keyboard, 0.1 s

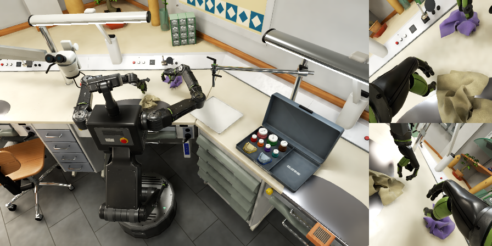R -208 1114 1551, -29 94 19, -78 -35 52, 28, tips 15 25 124, 24 68 125, 6 68 125, -10 40 66, -21 39 60. L -389 1186 1526, 6 100 -1, -8 0 -100, 18, tips 16 -34 122, 23 -67 124, 6 -68 124, -10 -41 64, -21 -39 58. Base. Camera 1235, -4 71 70, 100 6 0

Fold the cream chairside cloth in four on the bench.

L> d2 f5 w2 j1 z8 thumb -1 5 1 index 1 -4 1 middle 0 -3 0 ring 0 -1 2 little 0 0 2
